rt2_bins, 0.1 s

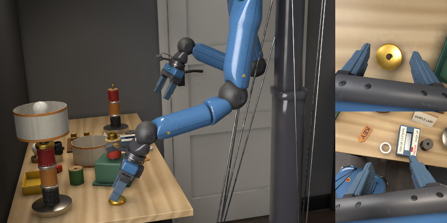R 373 -164 244, 49 9 -87, 49 -85 19, 68. L 525 348 39, 50 1 -87, 3 -100 0, 78. Base. Camera 325 1659 659, 2 -96 -26, -100 0 -4

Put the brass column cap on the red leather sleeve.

0 128 128 128 128 128 128 70 129 128 123 128 128 128 44 128 128 128
